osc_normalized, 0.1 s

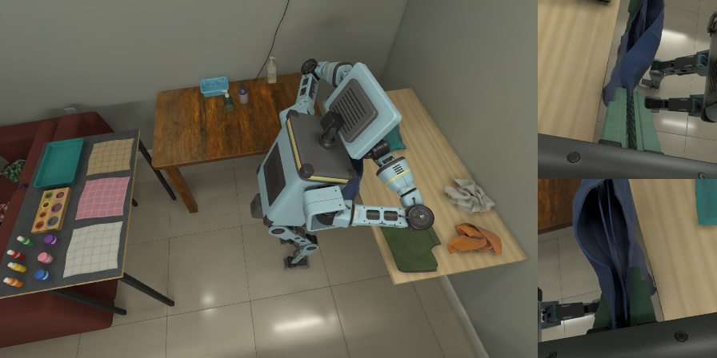R 302 78 1126, 1 67 -74, 100 0 2, 7. L 302 190 1182, 1 -57 -82, -100 0 -1, 5. Base. Camera -219 -743 2207, 5 55 -83, 99 -14 -4

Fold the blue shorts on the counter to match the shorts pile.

[0.005, -0.001, -0.049, 0.000, 0.000, 0.000, 0.88, 0.006, 0.000, -0.049, 0.000, 0.000, 0.000, 1.00, 0.000, 0.000, 0.000]
